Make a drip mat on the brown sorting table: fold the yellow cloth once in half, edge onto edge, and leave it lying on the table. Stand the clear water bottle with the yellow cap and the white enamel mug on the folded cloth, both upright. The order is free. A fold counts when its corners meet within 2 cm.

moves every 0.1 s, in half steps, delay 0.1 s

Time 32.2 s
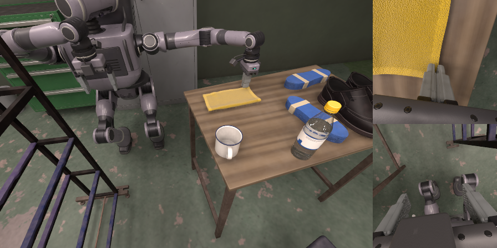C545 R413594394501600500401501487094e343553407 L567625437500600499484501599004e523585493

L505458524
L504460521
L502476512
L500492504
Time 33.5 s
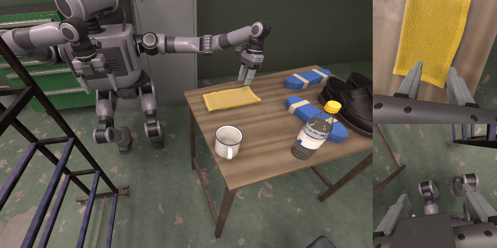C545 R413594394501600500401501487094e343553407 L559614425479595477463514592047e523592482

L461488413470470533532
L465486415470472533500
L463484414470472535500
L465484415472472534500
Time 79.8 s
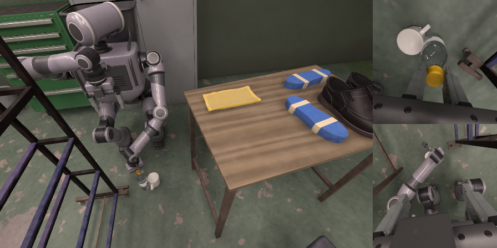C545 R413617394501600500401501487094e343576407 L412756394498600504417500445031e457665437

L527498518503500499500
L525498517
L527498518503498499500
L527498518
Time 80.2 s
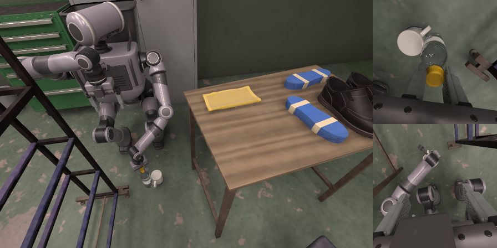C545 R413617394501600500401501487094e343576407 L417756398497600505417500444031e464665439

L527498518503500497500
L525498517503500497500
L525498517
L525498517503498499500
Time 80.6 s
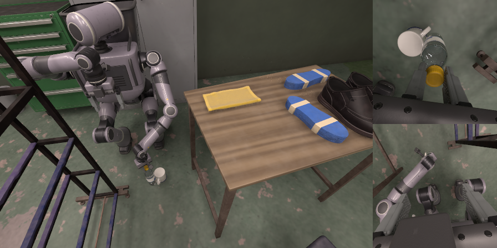C545 R413617394501600500401501487094e343576407 L423756402498600506417502444031e470665441

L522498514
L519498512503500497500
hold
L503498503
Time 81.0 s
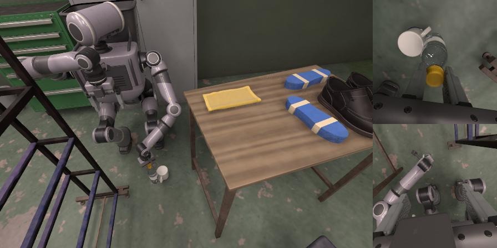C545 R413617394501600500401501487094e343576407 L427756404499600507417503444031e474665443

hold
hold
hold
hold
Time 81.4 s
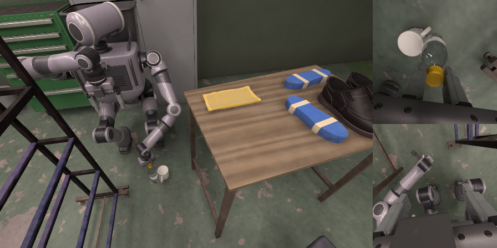C545 R413617394501600500401501487094e343576407 L427756404499600507417503444031e473665443

L499496497500500500500e497514516
Le494524530
L500498500e491524531
Le489522530
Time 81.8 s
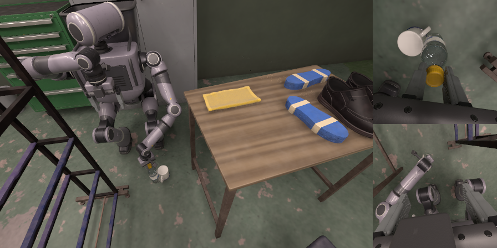C545 R413617394501600500401501487094e343576407 L427756404499600507417503444031e472669447

Le487522529
Le490518524
hold
hold
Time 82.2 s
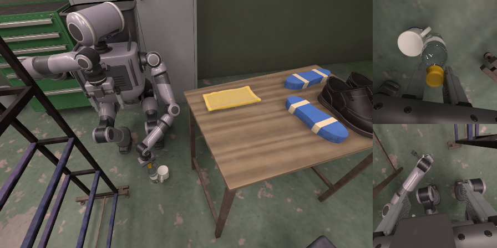C545 R413617394501600500401501487094e343576407 L427756404499600507417503444031e470673452

hold
L499496508
L499496517502498501500
L508496521
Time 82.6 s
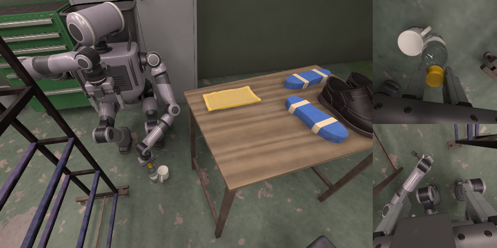C545 R413617394501600500401501487094e343576407 L426756406499600507418503443031e470673453

L521498518502500501500
L528498516
L528498516
L529498515503500499500
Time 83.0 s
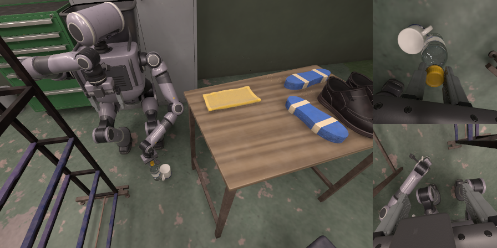C545 R413617394501600500401501487094e343576407 L431756410498600508418502443031e475673456

L527498514
L527498514
L527498514
L528498516
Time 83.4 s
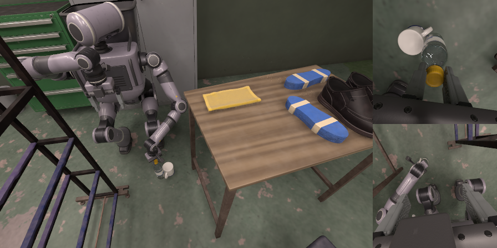C545 R413617394501600500401501487094e343576407 L437756413498600508418503443031e480672459

L526498516
L529498515
L526498516
L524498519
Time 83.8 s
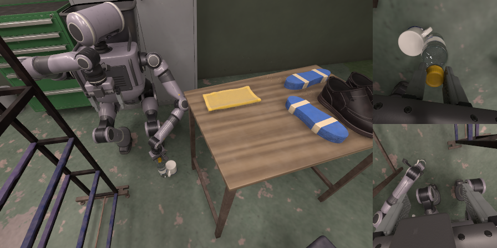C545 R413617394501600500401501487094e343576407 L443756417498600508418503443031e486671463

L524498519
L524498519
L524498519503498499500
L524498519
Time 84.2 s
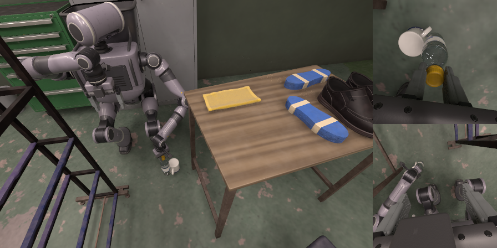C545 R413617394501600500401501487094e343576407 L448756420498600508418503443031e489670466

L524498519
L523498518501500498500
L524498519
L524496519
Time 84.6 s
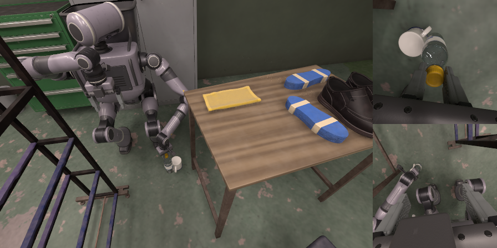C545 R413617394501600500401501487094e343576407 L453756425498600509418503443031e493668470

L523496518501498498500
L521498516
L517498512
L508498506
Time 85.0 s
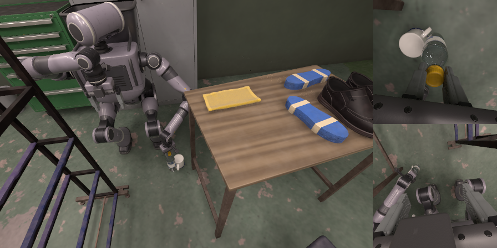C545 R413617394501600500401501487094e343576407 L458756428498600508419503442031e497666473

hold
hold
L500498500500500500500
L496498494498498499500
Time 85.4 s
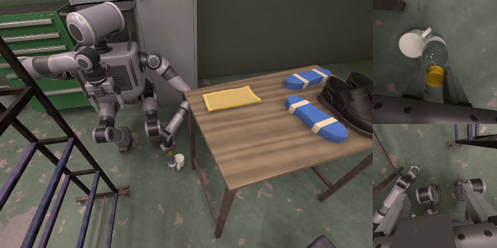C545 R413617394501600500401501487094e343576407 L458756429498600509419504442031e498665474

L490502483496492500500
L480508470494488499500
L477516464493484497500
L477520464491484496500
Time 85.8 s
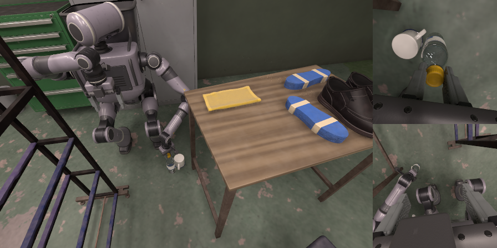C545 R413617394501600500401501487094e343576407 L455758423499600504424502435031e493668472

L480522470492486494500
L486516481496490494500
hold
L497508501
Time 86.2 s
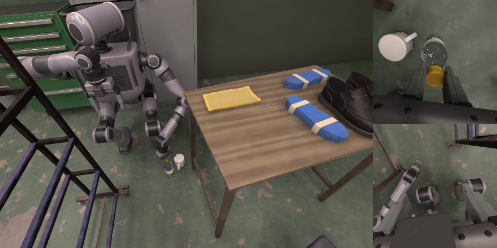C545 R413617394501600500401501487094e343576407 L452761418503600501429503429031e488671469

L498508504497500501500
hold
hold
R500498500
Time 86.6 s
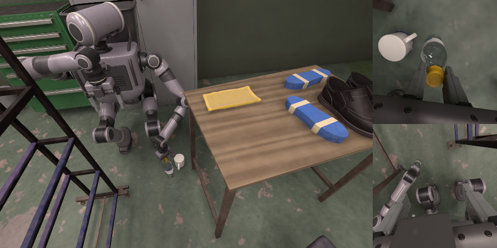C545 R413617394501600500401501487094e343576407 L452761418503600501429503429031e488671469

R500492500e500492500 L498502504e499496508
R500486500e500484500 L498494504e499488508
R500478500e500476500 L499482502e500478504
R500472500e500470500 L500468500e501468503
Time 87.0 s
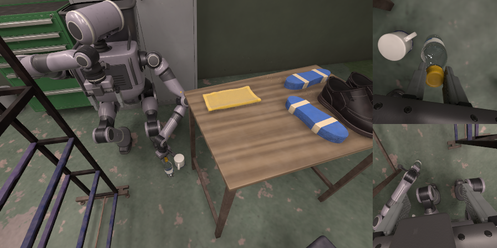C545 R413615394501600500401501487094e343574407 L452760419502600500429502429031e488670469

R500464500e501464498 L500460500e502462501
R500458500e500460500 L500456500e502458501
R500454500e502458501 L503450499e506456502
R500450500e503456503 L501448498e507456503
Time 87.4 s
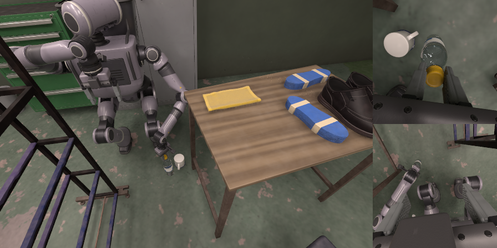C545 R413604394501600500401501487094e343564407 L452750419502600500429502429031e488660470

R500456500e501458503 L500454500e504458502
R500464500e500462500 L500460500e502460501
R500464500e501462498 L500460500500500500500e502460501
R500462500e500462500 L500458500e502460501
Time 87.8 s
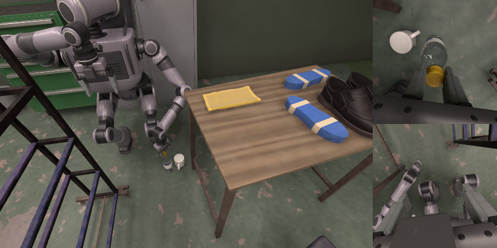C545 R413595394501600500401501487094e344555408 L452740419502600500429502429031e488651470

R500462500e500462500 L500460500e500460500
R500462500e500462500 L500460500e500460500
R499462502e500462500 L500460500e500460500
R499458502e500460500 L500456500e502458501
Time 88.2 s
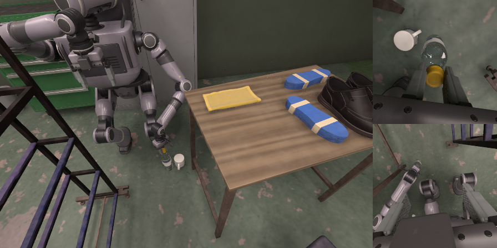C545 R413586394501600500401501487094e343546407 L452732419502600500429502429031e488642470

R500460500e500460500 L500458500e502458501
R500460500e500460500 L500458500e502460501
R500460500e500460500 L501458498e502460501
R500460500e500460500 L501458498e502460501
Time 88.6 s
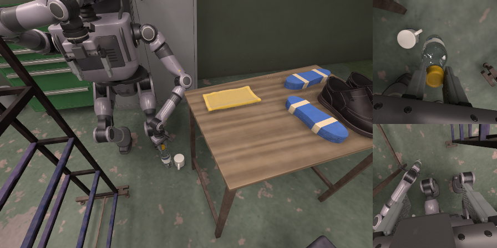C545 R413578394501600500401501487094e343539408 L452724419502600500429501429031e489636470

R500462500e500462500 L500460500e500460500
R500462500e500462500 L500460500e500460500
R500464500e500462500 L500460500e500460500
R500464500e500462500 L500460500e500460500
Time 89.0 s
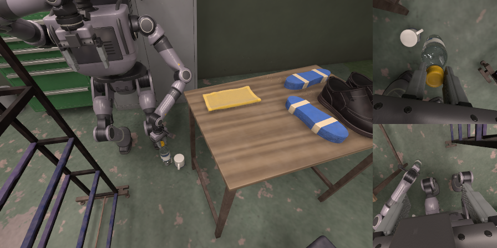C545 R413570394501600500401501487094e344530408 L452715419502600500429502429031e489627470

R500460500e500460500 L500458500e502460501
R500458500e500460500 L500458500e502460501
R499458502e500460500 L500456500e502460501
R500462500e498462499 L500460500e500460500
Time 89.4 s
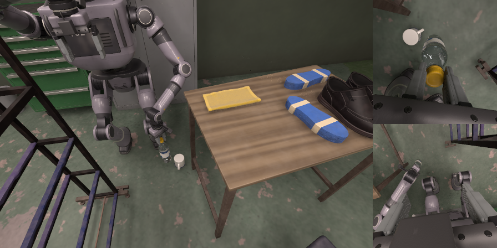C545 R413560394501600500401501487094e344519408 L452705419502600500429502429031e489616470

R500462500e498460499 L500458500e500460500
R500462500e500460500 L500458500e500460500
R500460500e500460500 L500458500e500460500
R500458500e500460500 L500458500e502458501
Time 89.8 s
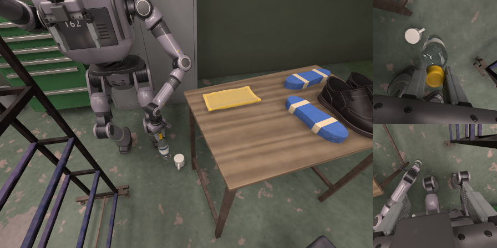C545 R413551394501600500401501487094e344510407 L452696419502600500429502429031e488607470

R499458502e500460500 L500456500e502460501
R499460502e500460500 L500456500e502460501
R498462499e500460500 L500458500e500460500
R498460499e500460500 L500458500e500458500
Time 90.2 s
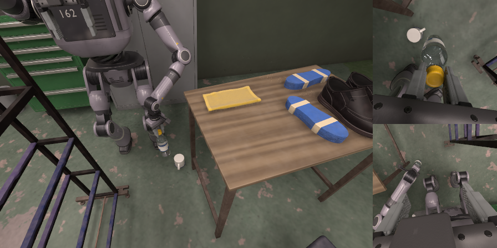C545 R413542394501600500401501487094e343502408 L452687419502600500429502429031e489598470

R500460500e500460500 L500458500e500458500
R500464500e501462498 L500462500e498460499
R500470500e499464497 L498468499e496462498
R500478500e499472497 L498476499e496470498
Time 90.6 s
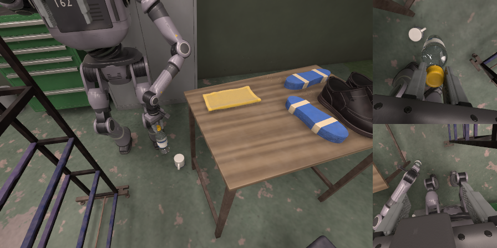C545 R413535394501600500401501487094e343495407 L452680419502600500429502429031e488591470

R500484500e498482499 L499482497e498482499
Re500492500 L500490500e500492500
hold
hold
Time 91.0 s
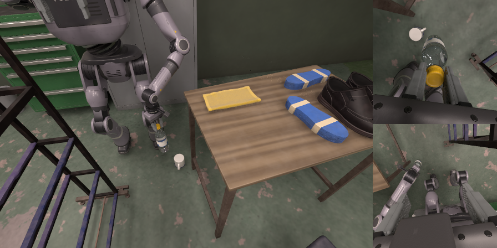C545 R413532394501600500401501487094e343491407 L452677419502600500429502429031e487587470

L502492501
L507476499
L511456494499498502500
L515436491497496503500
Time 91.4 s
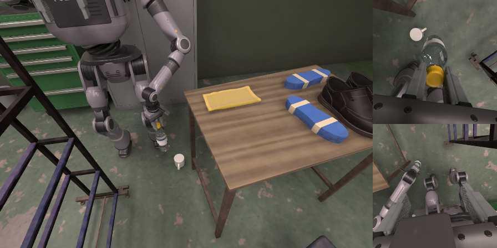C545 R413532394501600500401501487094e343491407 L453674419502600500429501429031e489586470

L517424492497494503500
L516416494498492504500
L514412493498492504500
L513410495498490504500
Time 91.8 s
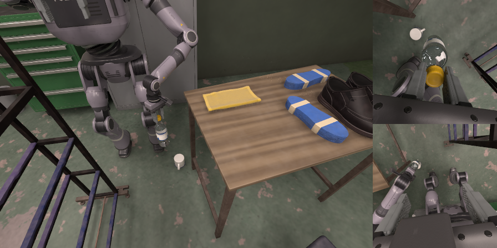C545 R413532394501600500401501487094e343491407 L456657417499600498433498426031e497580472

L512410497498488504500
L512408497498486504500
L512408497499486502500
L512410498499484502500
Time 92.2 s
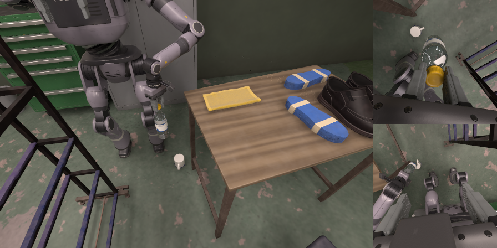C545 R413532394501600500401501487094e343491407 L459637416497600496441495419031e505573474

L511412500500482504500
L513410499500482504500
L517410501501480503500
L520412500501478503500
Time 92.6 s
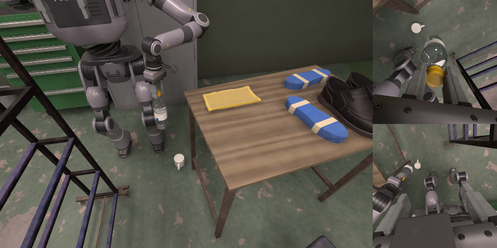C545 R413532394501600500401501487094e343491407 L462617416495600495453494412031e511565474

L522414501501478503500
L528416501501476503500
L532416501501474503500
L539418501501474503500
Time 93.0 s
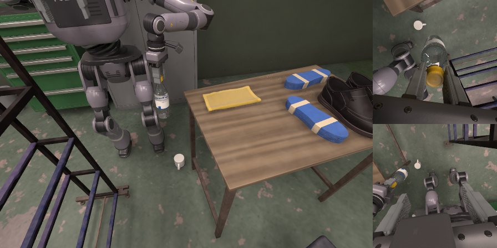C545 R413532394501600500401501487094e343491407 L469596416494600495472493404031e516555475

L543420501502474501500
L552426501504472502500
L557432499504472502500
L566438498503474499500
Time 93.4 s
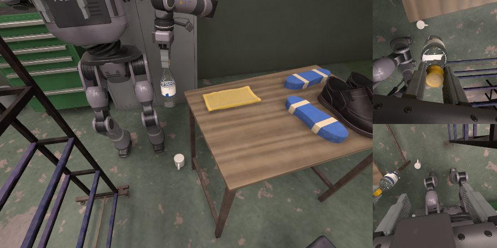C545 R413532394501600500401501487094e343491407 L478582417493600496491495401031e519547477

L572446499503474499500
L577454498503474499500
L581462498503476499500
L587472496503478499500
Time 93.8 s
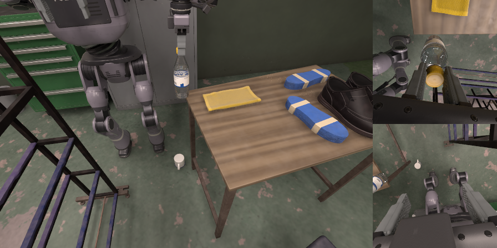C545 R413532394501600500401501487094e343491407 L494571417494600497511497401031e522538482

L587480496503480499500
L587490496502480496500
L585500495502482496500
L579508495502486496500
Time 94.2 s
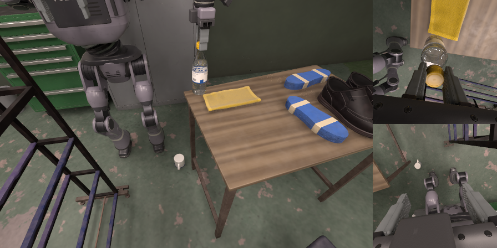C545 R413532394501600500401501487094e343491407 L514568416496600498526499403031e523532486

L568516494501490498500
L554522497501492498500
L543526497501494498500
L529528497501496498500
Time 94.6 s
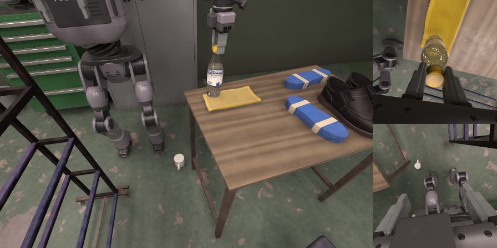C545 R413532394501600500401501487094e343491407 L529573415497600499534500406031e523533486

L518526499
L509520500
L502514501
L500506500
